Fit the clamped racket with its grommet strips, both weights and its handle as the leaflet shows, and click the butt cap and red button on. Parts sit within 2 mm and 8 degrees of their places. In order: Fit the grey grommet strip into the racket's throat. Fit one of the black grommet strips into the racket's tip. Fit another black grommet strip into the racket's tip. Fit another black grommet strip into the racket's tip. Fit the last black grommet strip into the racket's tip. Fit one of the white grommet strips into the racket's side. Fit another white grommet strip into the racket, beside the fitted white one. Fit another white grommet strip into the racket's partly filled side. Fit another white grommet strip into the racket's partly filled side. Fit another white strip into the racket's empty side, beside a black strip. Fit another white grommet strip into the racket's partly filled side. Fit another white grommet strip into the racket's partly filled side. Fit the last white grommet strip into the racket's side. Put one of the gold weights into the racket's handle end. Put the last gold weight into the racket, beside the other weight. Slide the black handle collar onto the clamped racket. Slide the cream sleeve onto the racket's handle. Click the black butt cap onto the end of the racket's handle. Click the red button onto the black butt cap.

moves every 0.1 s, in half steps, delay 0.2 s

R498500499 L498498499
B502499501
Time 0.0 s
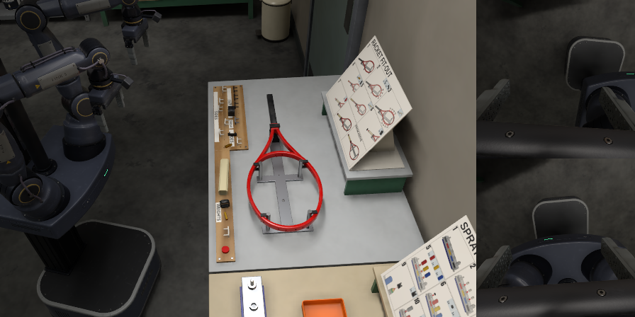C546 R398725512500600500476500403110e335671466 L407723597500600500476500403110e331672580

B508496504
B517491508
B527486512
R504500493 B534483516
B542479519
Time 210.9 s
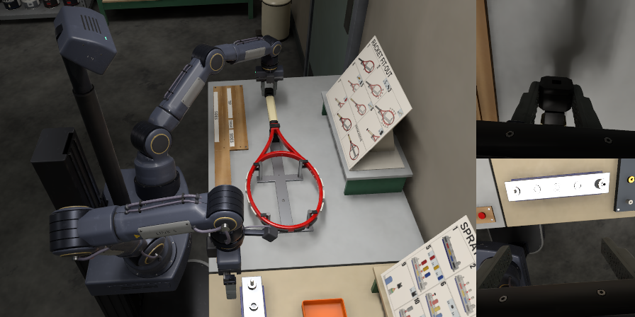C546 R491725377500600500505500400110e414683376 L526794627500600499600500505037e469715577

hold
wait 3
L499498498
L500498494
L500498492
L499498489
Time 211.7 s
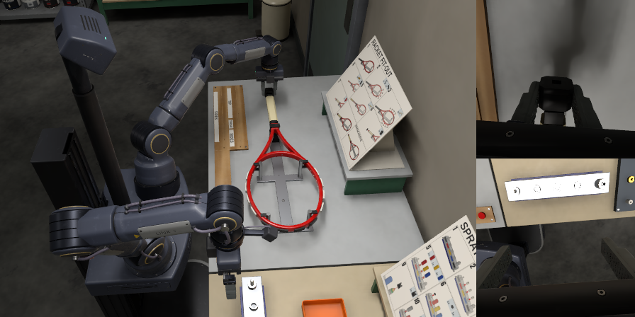C546 R491725377500600500505500400110e414683376 L526794627500600499600500505037e469715577

L497498487
L497498487
L499498487
L499496487
L499498487
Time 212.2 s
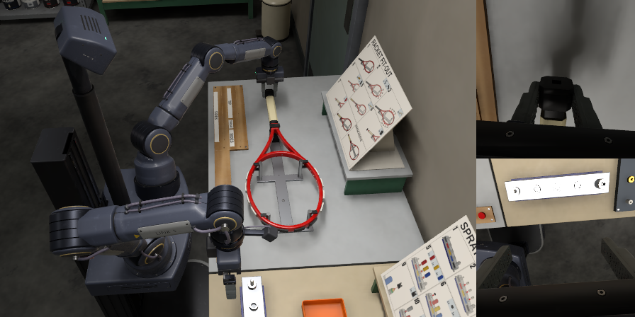C546 R491725377500600500505500400110e414683376 L527794624500600499600500505037e469713576

L499498487
L499498487
L499498487
L499498487
L498498483
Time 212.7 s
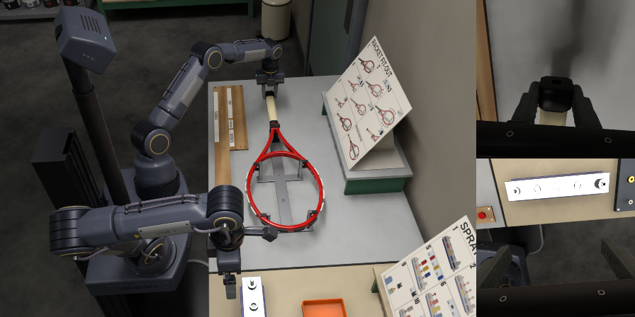C546 R491725377500600500505500400110e414683376 L527794621500600500600500505037e468711574

L499498479
L499498479
hold
L499496496498500499500
hold
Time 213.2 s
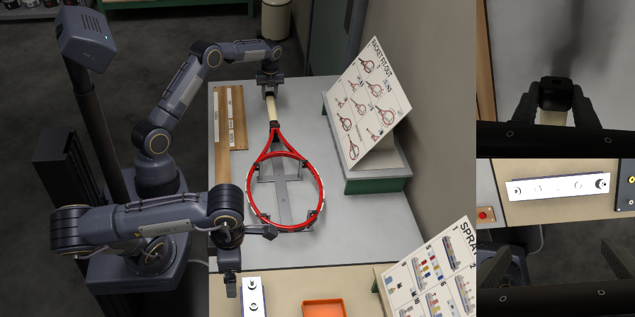C546 R491725377500600500506500400110e414683376 L527794621500600501600500505037e468709574

hold
hold
L500496494
hold
L499496496498500501500
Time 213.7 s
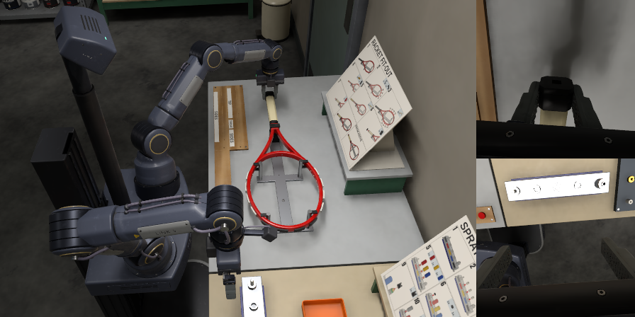C546 R491725377500600500505500400110e414683376 L527794621500600500600500505037e468710574

L500496500
L499496502
L499496504
hold
hold
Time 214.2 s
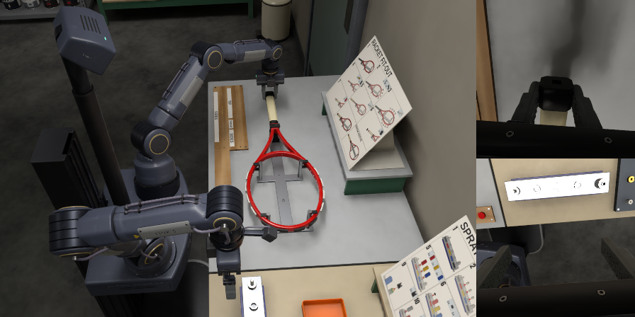C546 R491725376500600500505500400110e414683376 L527794621500600500600500505037e469711574

L498498499500500500500
hold
hold
hold
L498498499500500500511
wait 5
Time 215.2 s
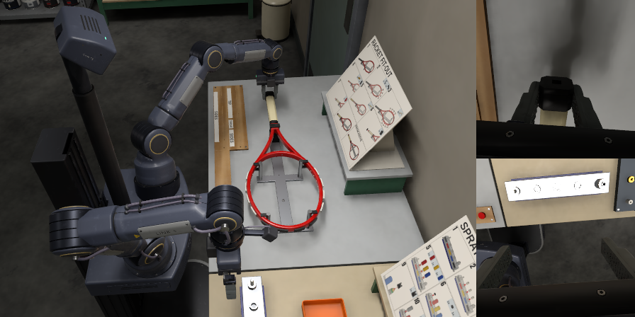C546 R491725377500600500505500400110e414683376 L527794621500600500600500505046e469711574

L498494501
L498472508498500499500
L497450505498504499500
L491442481501518498500
L485450448503536497488
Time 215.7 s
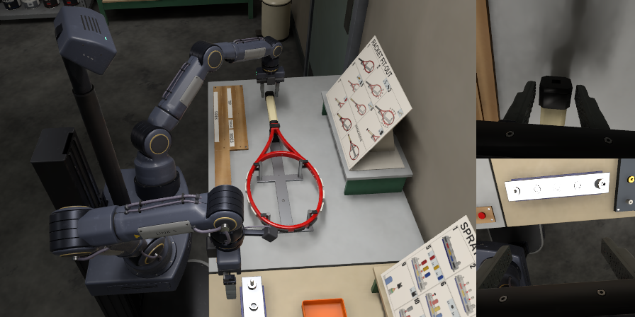C546 R491725377500600500505500400110e414683376 L527789622500600499600500504048e468710574

L479462416505554495500
L474472394506570493500
L471480383508578494500
L469486382507578496500
L469492382509576496500
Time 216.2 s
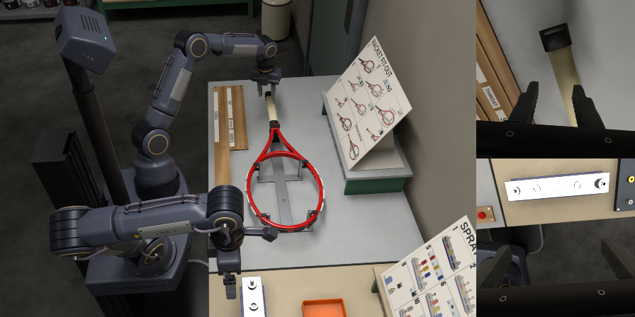C546 R491725377500600500505500400110e414683376 L521780600506600503589496454036e454691565

L468496384511576497500
L469498382511578499500
L470498385511576499500
L470500385513574499500
L470502385515574500500
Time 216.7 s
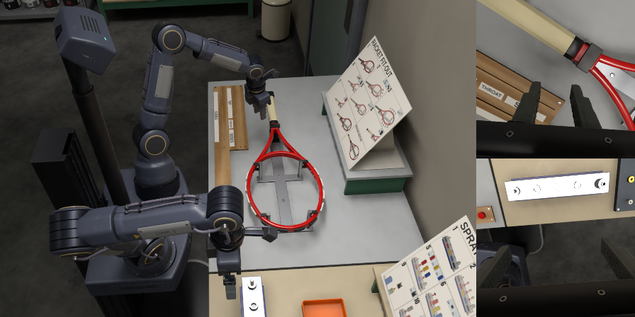C546 R491725376500600500505500400110e415683377 L514779569512599507537502407036e440681556

L470504385515576500500
L470504387515574500500
L469506382516576500500
L470506385518574503500
L471508383520576503500
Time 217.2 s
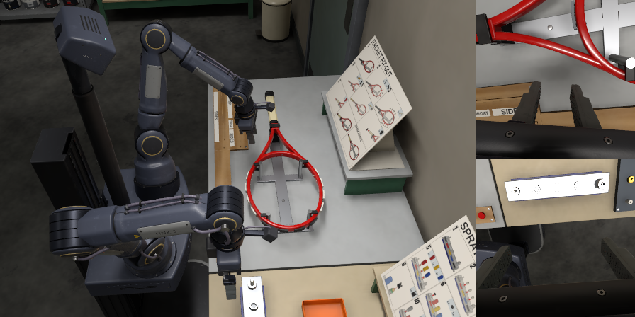C546 R491725376500600500505500400110e415683377 L507780539519598511470517406036e434677551

L470510385520574503500
L470512385522574504500e552506483
L470512385524574504500e566510476
L470512385523574506500
L472514387523572506500
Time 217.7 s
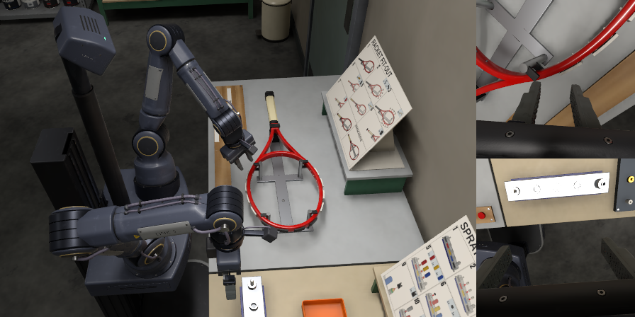C546 R491725376500600500505500400110e415683377 L499783508525595516417530452036e446678546

L472516387523572506500
L470518387525572507500
L470520387527572507500
L471522389527570507500
L471524389529570508500
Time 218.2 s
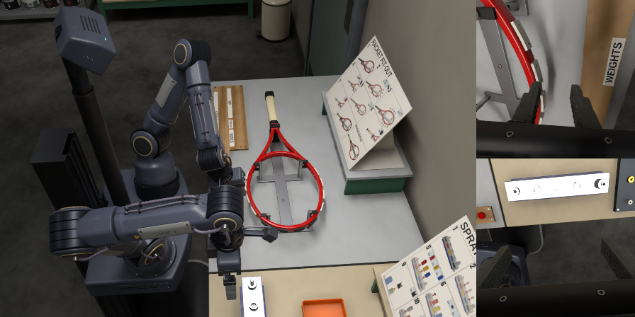C546 R491725376500600500505500400110e415683377 L492787477531593520406527521036e466684526

L471528391531570508500
L473534398529566510500
L475540413527558509500
L483540440521546506500
L490534468514532504500
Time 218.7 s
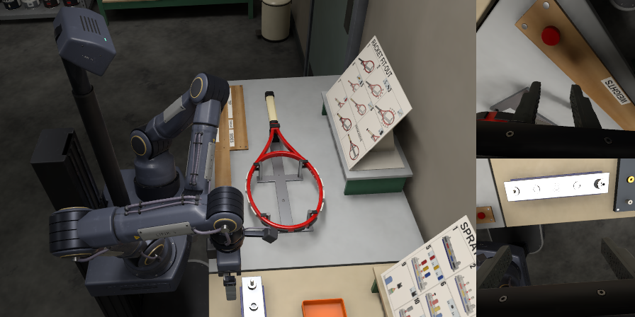C546 R491725376500600500505500400110e415683377 L485796449537590524435506576036e477696496

L497518489
hold
L499498502498500499500
hold
hold
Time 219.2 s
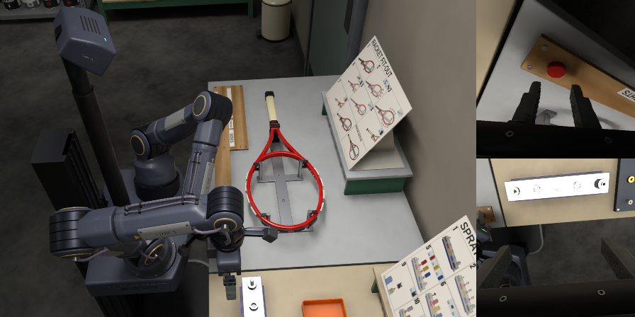C546 R491725376500600500506500400110e415683377 L484801445539589524447500585036e478700490

L498498501500500500500
hold
L497500503
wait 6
L498512499e510512494
L498524499
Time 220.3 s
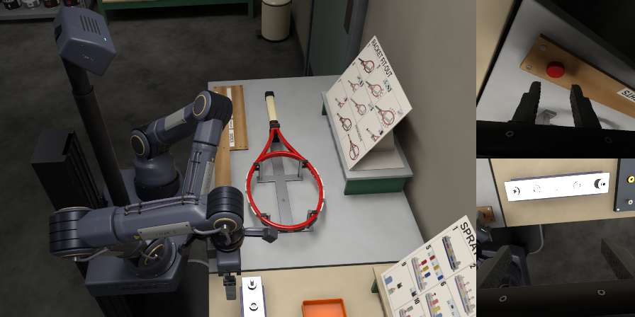C546 R491725376500600500505500400110e415683377 L484801445539589524447500585036e478700490

L500526500
L500518500
L498512501
L497510503
hold
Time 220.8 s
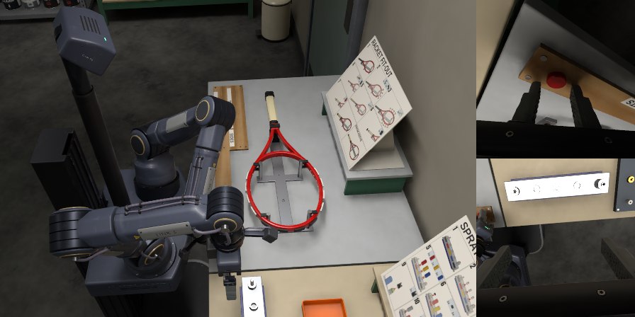C546 R491725376500600500505500400110e415683377 L484806445539589524447500585036e480703488

hold
hold
L498498501500500500464
hold
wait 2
L499500502
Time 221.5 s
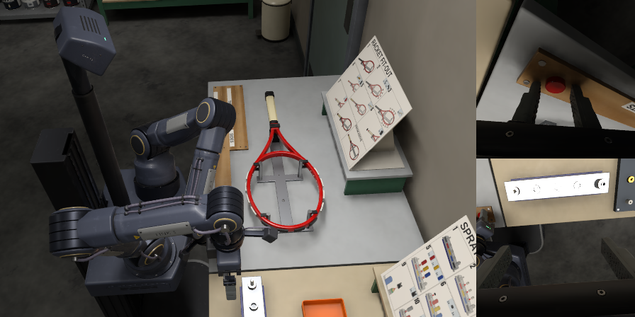C546 R491725376500600500505500400110e415683377 L484807445538589524447500585031e480703487

hold
hold
hold
L499472504498500499500
L501444511494498500500
L511428536479492503500
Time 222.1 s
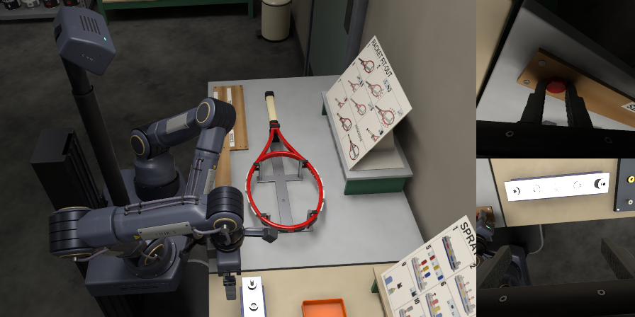C546 R491725376500600500505500400110e415683377 L484805445539589524447500585023e479702488

L523428564466486503500
L532434591459480506500
L537446605457480507500
L539456612456480509500e428466690
L537464611458480512500e402474662
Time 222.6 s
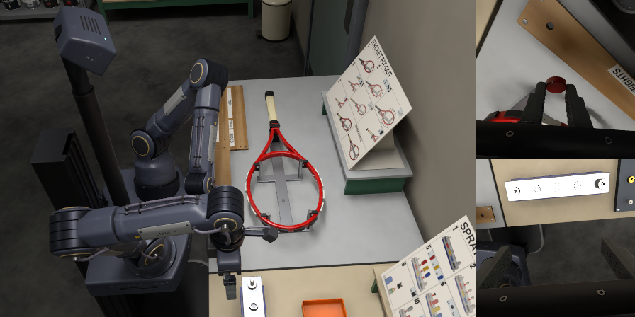C546 R491725376500600500506500400110e415683377 L491788462533594501436521574023e472687525

L538472609459480514500e380472617
L540474610461480515500e374474579
L540476608462480513500e395484553
L539480603463482513500e426496537
L540482608462482517500e452504535
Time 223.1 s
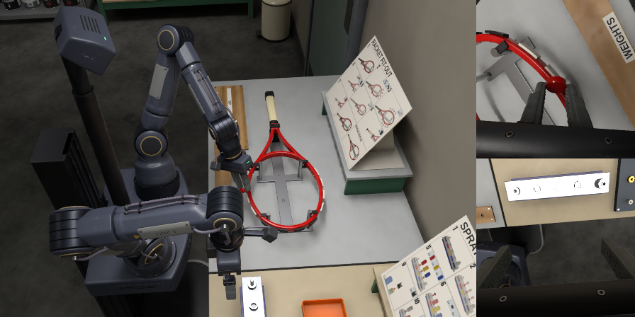C546 R491725376500600500505500400110e415683377 L501780491525593472421536550023e443681555

L539484612460484518500
L542482614460482520500
L542484616459482522500
L543488621458484524500
L543490619460486525500
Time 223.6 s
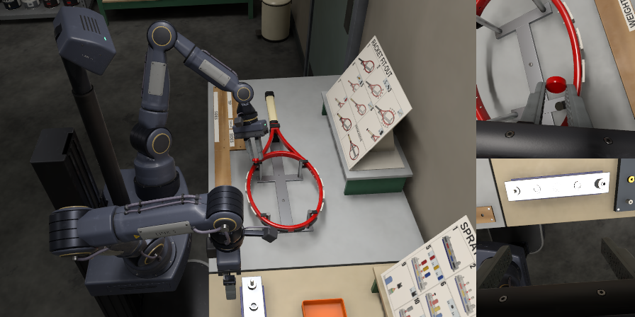C546 R491725376500600500505500400110e415683377 L512776521517581444409534522023e438686567

L541494618462486527500
L541496618461486529500
L540500614463488530500
L540506610466490528500
L531514587471494523500
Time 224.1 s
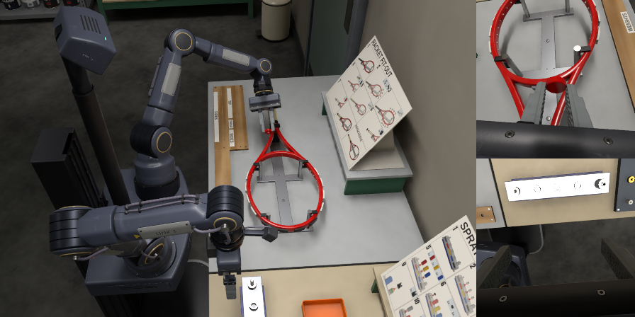C546 R491725377500600500505500400110e415683377 L524774553508559420401515501023e449707584

L520522559478496519500
L511518530488498513500
L504510509
L500502500499500502500
hold
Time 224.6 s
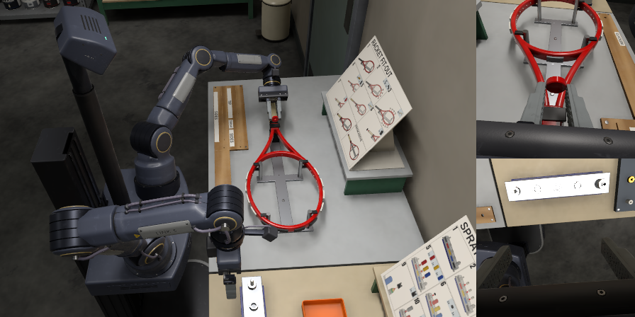C546 R491725377500600500505500400110e414683376 L529778567504546411400500496023e459725589

hold
hold
L499498498
L499498496
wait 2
L499498498
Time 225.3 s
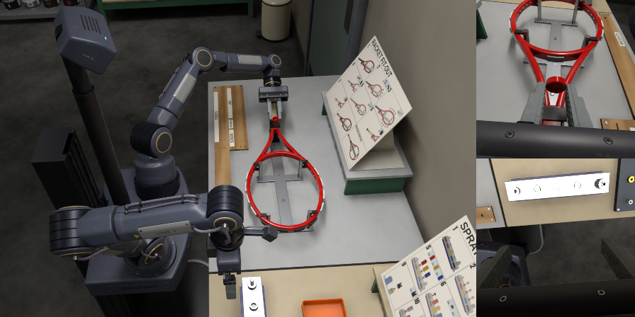C546 R491725377500600500505500400110e414683376 L529778567504546411400500496023e459725589

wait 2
L498498499 B500506500
B500516500
B500530500
B500542500
B500551500
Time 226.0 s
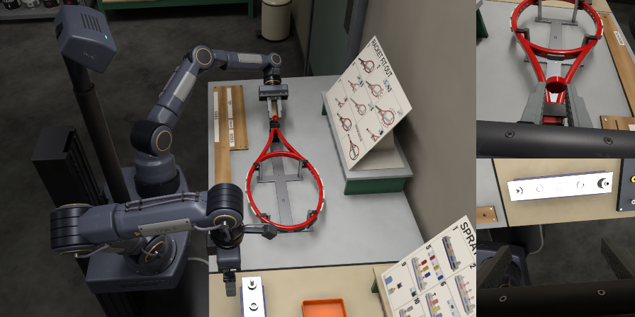C546 R491725382500600500505501400110e414683383 L529778572504546411400500496023e459725596

B500558500
B500564500
B500565500
B501565500
B501561500
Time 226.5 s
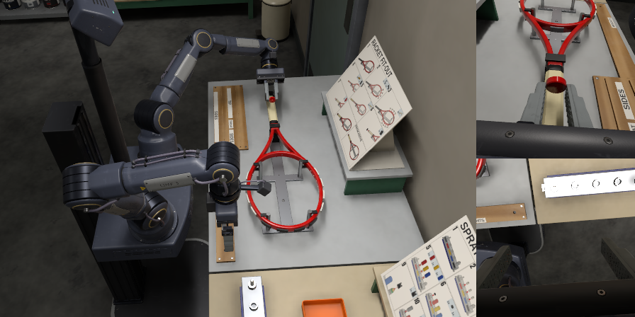C546 R489725413500600500505500400110e412683413 L527778604504546411400500496023e458725626

B500553501
B500546501
B500534500
B500522500
hold
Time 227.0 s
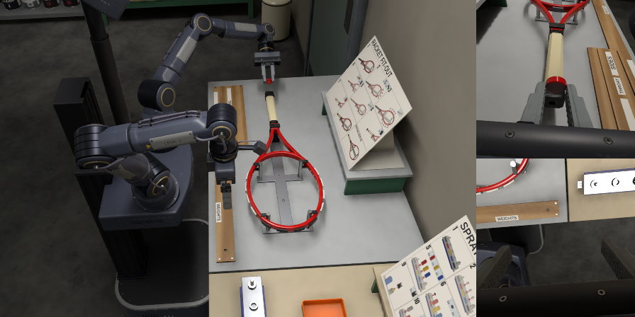C546 R488725441500600500506500400110e411683440 L526778631504545411400500496023e456725652

hold
hold
hold
hold
hold
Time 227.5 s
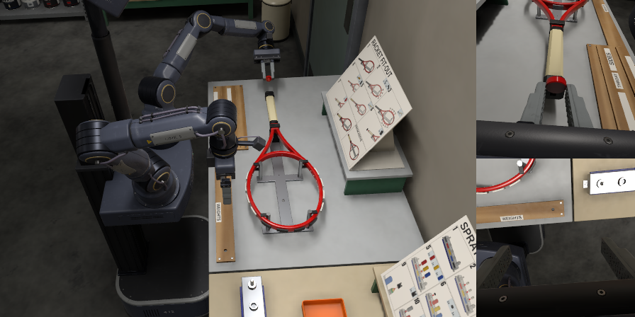C546 R488725442500600500506500400110e411683442 L526778632504546411400500496023e456725655

hold
L498502499
L498518499
L498540501
L499560498
L502566494
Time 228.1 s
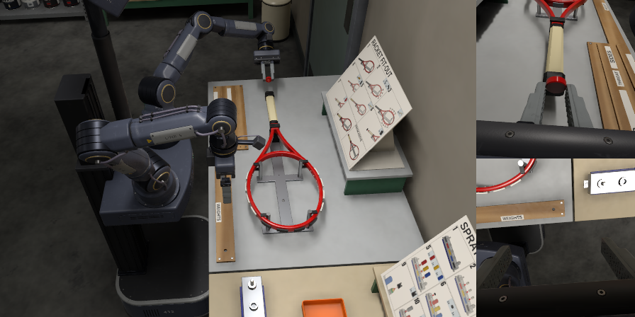C546 R488725442500600500506500400110e411683442 L526782632504545411400500496023e457727655

L500552484
L500528477
L499510481
hold
hold
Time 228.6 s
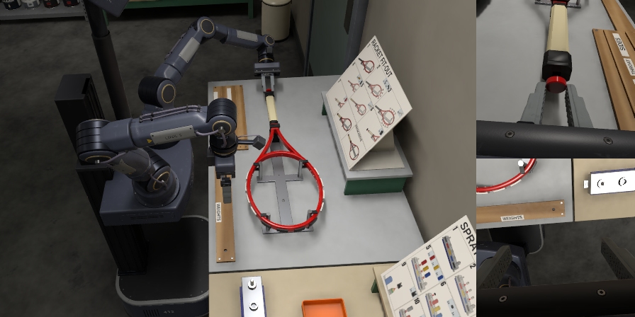C546 R488725442500600500506500400110e411683442 L526794629504546411400500496023e458732656

hold
hold
hold
L496498501
hold
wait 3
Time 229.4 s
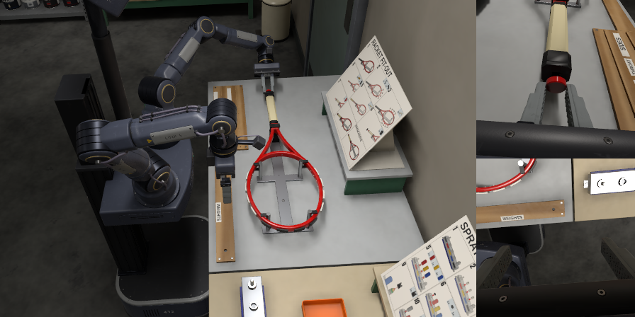C546 R488725442500600500506500400110e411683442 L526793629504546411400500496023e458732656

L501498498
L502498494
L500498492
L499498489
L499498487
L499498487
L498498485
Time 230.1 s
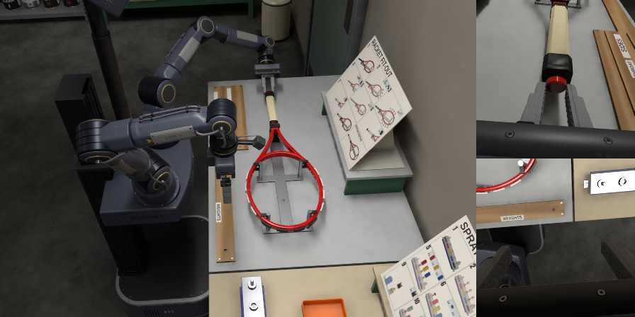C546 R488725442500600500506500400110e411683442 L526793627504546411400500495023e458731656

L499498481
L499500481
hold
L499500489
hold
hold
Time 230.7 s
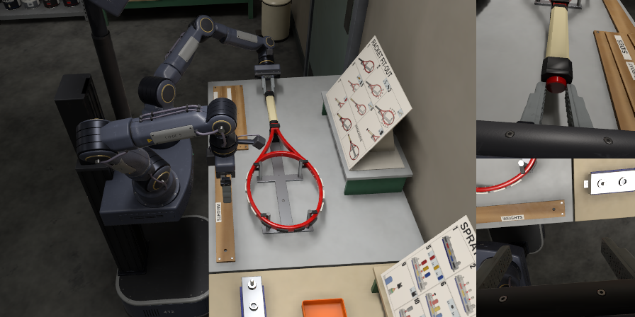C546 R488725442500600500506500400110e411683442 L526793626504546411400500495023e458731656

L499500496
L498500499
L499500504
hold
L499500504
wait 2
L498498499500500500500
hold
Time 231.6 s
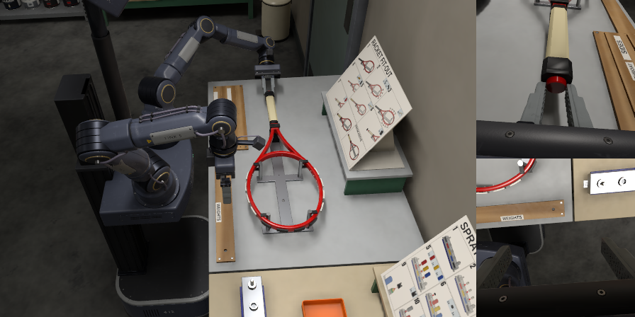C546 R488725442500600500506500400110e411683442 L526793626504545411400500496023e458731656

hold
hold
L498498501500500500512
hold
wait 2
L498496506
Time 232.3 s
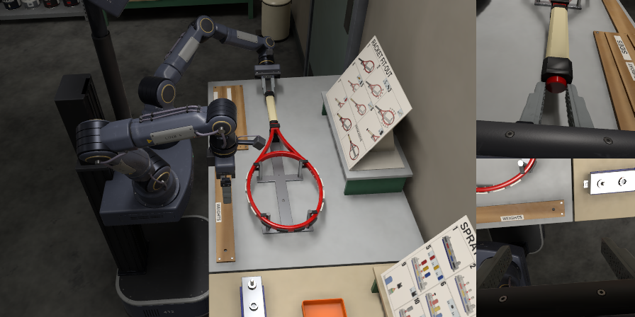C546 R488725442500600500506500400110e411683442 L526793626504546411400500496036e458731656

L495486526
L489470541501500498534
L479442534
L471420515
L469422500
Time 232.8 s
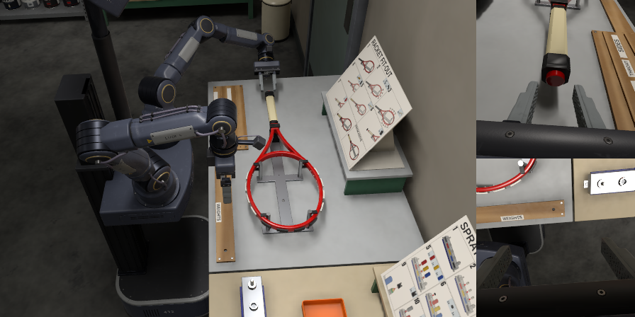C546 R488725442500600500506500400110e411683442 L525789632504546411400500495057e456729656

L474440495
L486468496
hold
L498498499
hold
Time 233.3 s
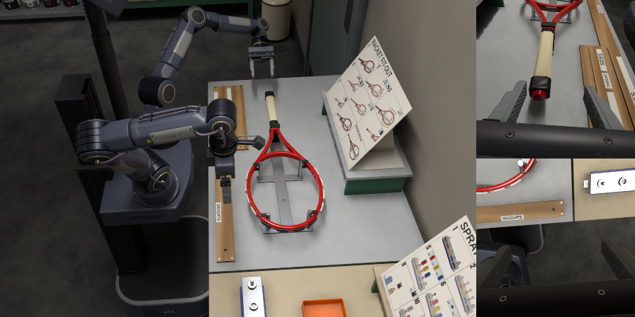C546 R488725442500600500506500400110e411683442 L520775633504546411400500495069e450720655

hold
hold
L499498498
hold
hold
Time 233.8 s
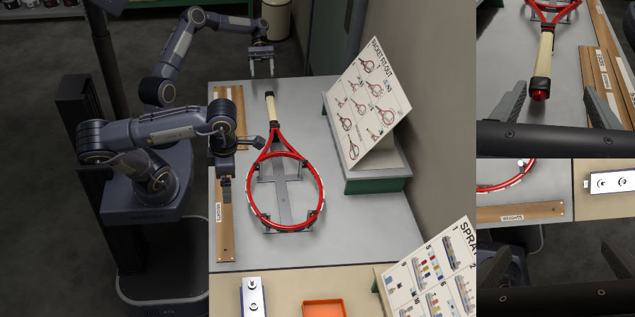C546 R488725442500600500506500400110e411683442 L520775633504546411400500496069e450720655

hold
hold
hold
hold
hold
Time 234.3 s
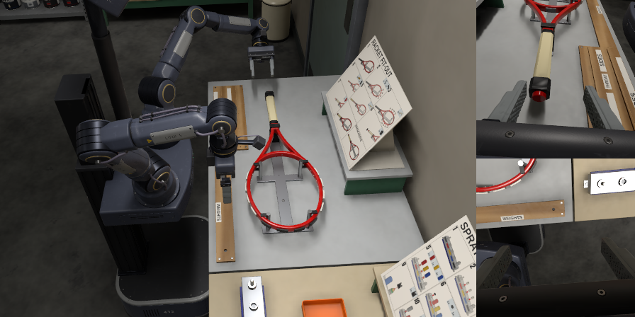C546 R488725442500600500506500400110e411683442 L520775633504546411400500496069e450720655

done
